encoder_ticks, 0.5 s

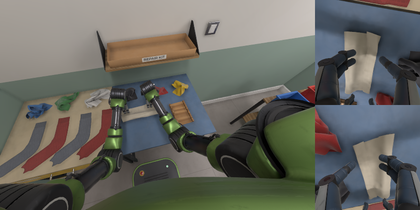R joints -19 18 89 -12 -76 -160, 592 -63 846, -11 0 -99, -99 3 11, 53, tips 0 -36 145, 12 34 147, -12 35 147. L joints -14 15 94 -11 -77 -163, 583 117 846, -11 0 -99, 99 8 -11, 54, tips 0 36 145, 12 -35 146, -12 -35 146. Torso joints 613. Base. Camera 101 -16 1604, 51 -12 -85, -23 -97 0
1832,2254,3065,1916,1187,230,53,0,-36,145,12,34,147,-12,35,147,1894,2217,3118,1928,1173,199,54,0,36,145,12,-35,146,-12,-35,146,613,0,0,2048

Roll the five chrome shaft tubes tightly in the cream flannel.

1839,2160,3187,1904,1195,225,53,0,-36,145,12,35,147,-12,35,147,1904,2137,3217,1910,1187,211,54,0,36,145,12,-35,146,-12,-35,146,613,0,0,2048
